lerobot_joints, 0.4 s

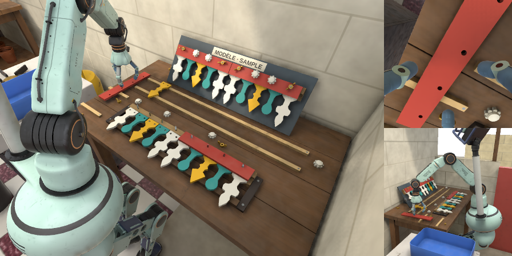R joints -34 31 91 -5 51 127, 410 306 57, -6 1 -100, 0 -100 -1, 82, tips 0 -49 146, 42 24 146, -42 25 147. Torso joints 184. Base. Camera -143 -540 676, 55 43 -71, 60 -80 -2
{"j1.pos": -34.4, "j2.pos": 31.5, "j3.pos": 91.3, "j4.pos": -4.8, "j5.pos": 51.3, "j6.pos": 127.2, "grip.pos": 58, "thumb_x.pos": 0.0, "thumb_y.pos": -49.3, "thumb_z.pos": 146.2, "index_x.pos": 42.3, "index_y.pos": 23.9, "index_z.pos": 146.4, "middle_x.pos": -42.1, "middle_y.pos": 24.5, "middle_z.pos": 146.6, "t1.pos": 183.6, "forward.pos": 0.0, "left.pos": 0.0, "turn_left.pos": 0.0}

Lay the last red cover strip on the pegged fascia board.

{"j1.pos": -34.5, "j2.pos": 32.5, "j3.pos": 91.2, "j4.pos": -5.7, "j5.pos": 50.4, "j6.pos": 128.3, "grip.pos": 58, "thumb_x.pos": 0.0, "thumb_y.pos": -49.3, "thumb_z.pos": 146.2, "index_x.pos": 42.6, "index_y.pos": 24.2, "index_z.pos": 146.4, "middle_x.pos": -42.4, "middle_y.pos": 24.7, "middle_z.pos": 146.7, "t1.pos": 183.6, "forward.pos": 0.0, "left.pos": -0.2, "turn_left.pos": 0.0}
